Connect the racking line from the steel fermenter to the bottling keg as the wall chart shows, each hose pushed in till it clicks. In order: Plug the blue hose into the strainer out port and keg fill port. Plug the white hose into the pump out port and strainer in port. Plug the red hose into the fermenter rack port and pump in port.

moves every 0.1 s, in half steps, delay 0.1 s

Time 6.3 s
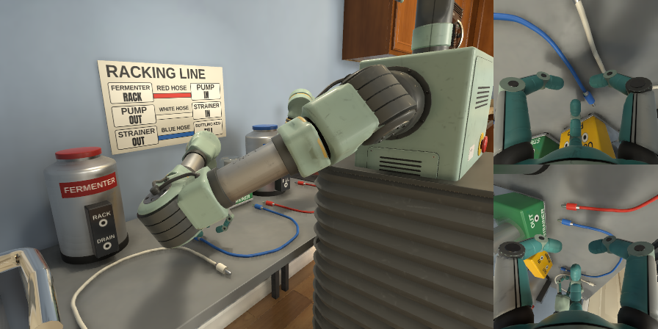C514 R522564485471596503537514408044t500469633i525515632m475515633e597527517 L466590426500600500432500427041t500531634i524486632m476486632e463546357

R480560482482576484500e452512478
R485558483485576483500e455514478
R488558482486578481500e459516478
R490558486488578482500e462516478
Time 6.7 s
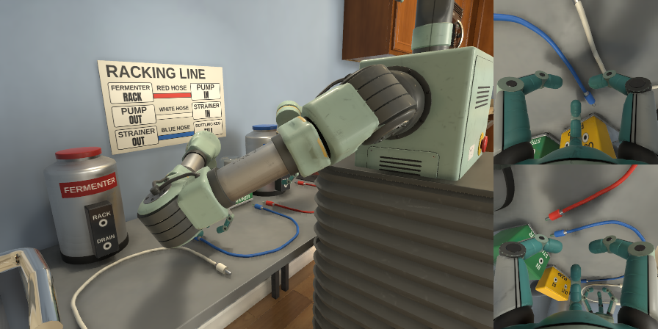C514 R518575482482598502494501400044t500470633i526515632m474515633e589528514 L466590426500600500431500427044t500530633i526485633m474485633e463546357

R492556487490578482500e460514477
R495552490492570483500e467516478
R497544491495562485500e473518480
R500532493497546491500e481514485
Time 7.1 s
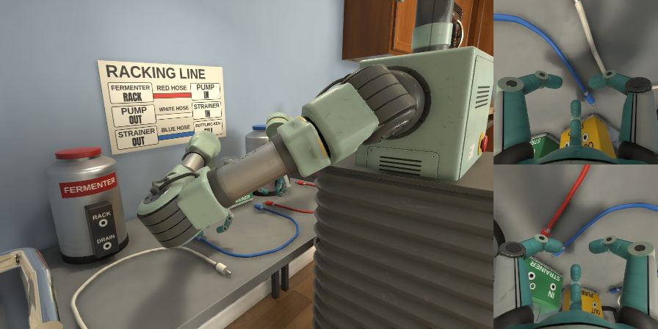C514 R517585479494600501451498413044t500470633i526515632m474515633e583531510 L466590426500600500431500427044t500530633i526485633m474485633e463546357

R502520494497530493500e487504491
R501510498498516496500e491496496
R503502499499508497500e494494498
hold
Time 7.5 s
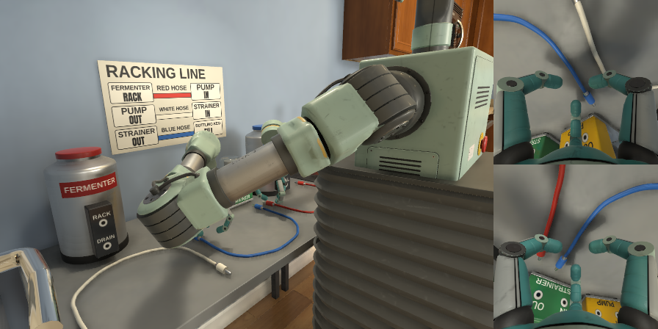C514 R517590478500600500433500426044t500470633i526515632m474515633e580532509 L466590426500600500431500427044t500530633i526485633m474485633e463546357

R503498499
hold
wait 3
R504496498 L504494501
hold
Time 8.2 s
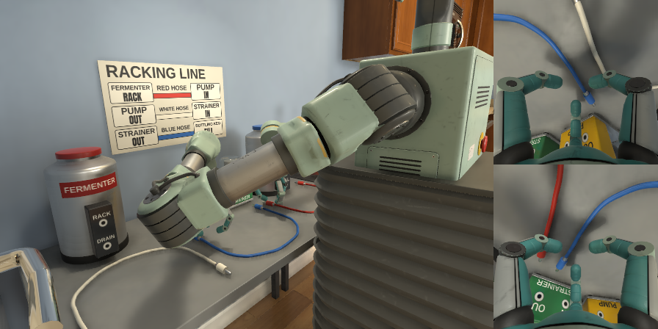C514 R517590478500600500432500427044t500470633i526515632m474515633e580531509 L466590426500600500431500427044t500530633i526485633m474485633e463546357

L504494501
R504496501
hold
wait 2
R496504502t500505500i496498500m504497500 L501504503t500494500i495503500m505502500
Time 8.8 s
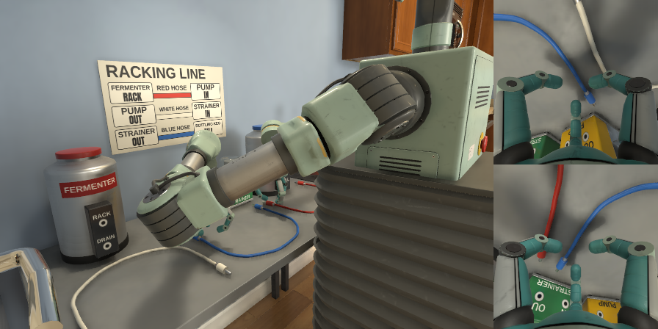C514 R517590478500600500432500427044t500470633i526515632m474515633e580531509 L466590426500600500431500427044t500530633i526485633m474485633e462545357

R491514506t500508500 L499512509
R481528511t500506500i496498500m504497500 L495528516m505503500
R476538515t500504500i496498500m504498500 L490538522t500497500i496502500m504503500
R476544515t500499499i498499499m503499499 L491544521t500498498i495503497m505503497
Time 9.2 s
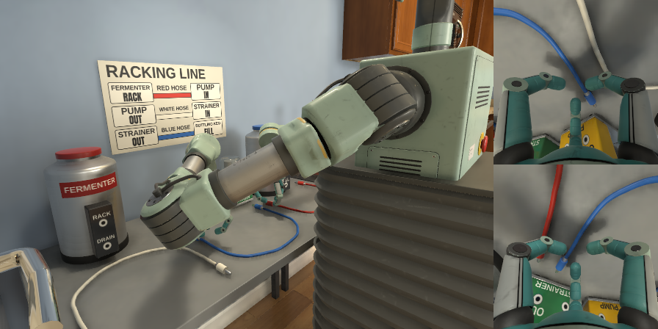C514 R515593479501600500432500427033t500476633i522513632m478512633e579533508 L465593427500600500431500427033t500524632i522488633m479487633e463547358

R481544511t500504497i492495496m509495495 L494542517t500499500i498501500m502501500
R490538505t500499499i499499499m502499499 L498538511t500499499i496503498m505503498
R496530502t500504498i493496497m507496496 L502532504t500495497i491505495m509505495
R502522501t500500502i502501503m497502503 L502522501t500499500i498501500m502501500
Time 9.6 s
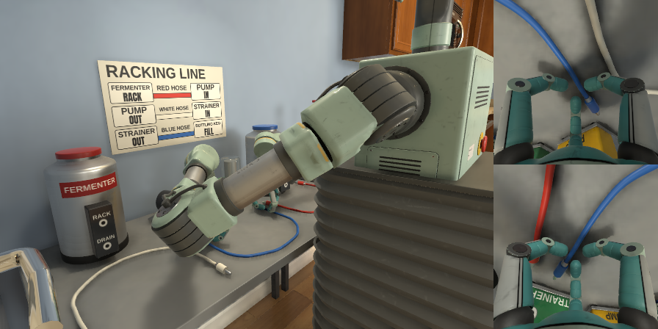C514 R511600481501600500432500427024t500478631i517510630m484509630e577536505 L464600430500600500432500427025t500522632i518490631m483490631e466553361

R503516499t500502500i498499500m502499500 L503514499t500501502i503498502m496498502
Rt500499502i503502503m496503503
hold
Ri503502502m496502502 Li503498502m497498502
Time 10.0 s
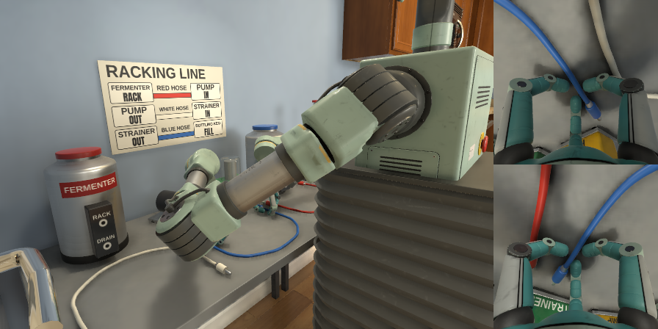C514 R511603481500600500432500427023t500479631i516510631m484509631e577538504 L464603430500600500431500427024t500521632i517490631m483490631e468555361

Rt500498502i504502502m496502502 Li503498502
Rm496502502 Lt500502502m497498502
Ri504502502 Li503498502
Rt500504501i497498501m503498501 Lt500496501i497502501m503502501
Rm503498501 L503502499
R503502499t500505501m504498501 L503500499
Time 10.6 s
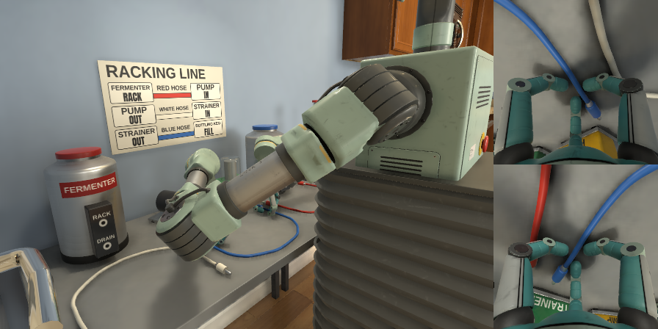C514 R511602481500600500432500427024t500481632i518510632m482510632e577538504 L464602430500600500432500427024t500519632i518490632m482490632e468555361

Rt500504500i496498500m504498500 Lt500496500i496502500m504502500
Ri496498501m504498501 Li496502500m504502500
Rt500503500 Lt500497500m504502500
Rt500503501i496498501m504498501 Lt500496500i496502500m504502500
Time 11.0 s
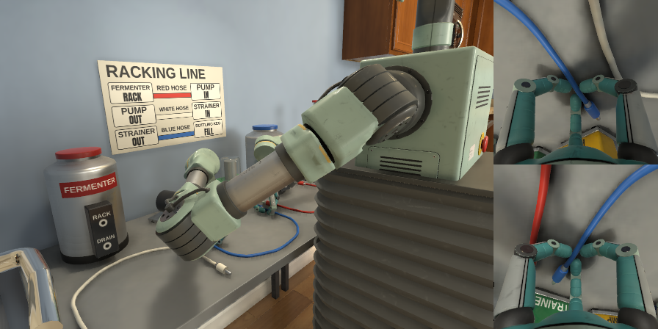C514 R511602481500600500432500427015t500485632i513508632m486508632e577538504 L464602430500600500432500427014t500515632i513492632m487492632e468555361

R504502501t500504500i496498500m504497500 Li496502500m504502500
Rt500500499i499500500m505497500 Lt500495500m502501500
Rt500499499m505497499 Lt500497498i496502497m504502497
R504502501t500503498i495497497m504497497 L501500498t500492494i489506492m511507492
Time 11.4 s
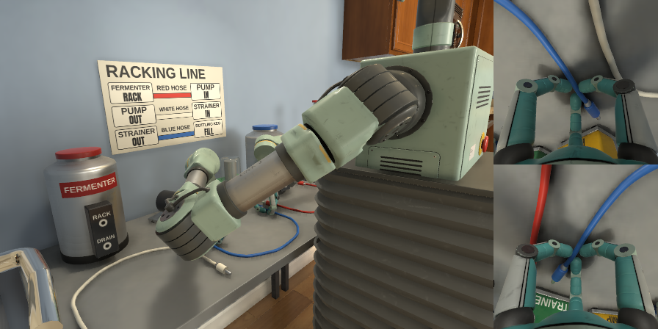C514 R511602481500600500432500427013t500485633i513508633m489507633e577538504 L464602430500600500432500427013t500513633i513493633m487492633e468554361

R504496501t500510495i489493492m510494492 L503496499t500488491i483510486m517510486
R507484500t500514492i483490487m515491487 L506482499t500487490i482511485m519511485
R509468501t500514490i483490485m516490485 L510466499t500487491e491486506
R518448502t500513491i484490487m516490486 L518448502i485510488
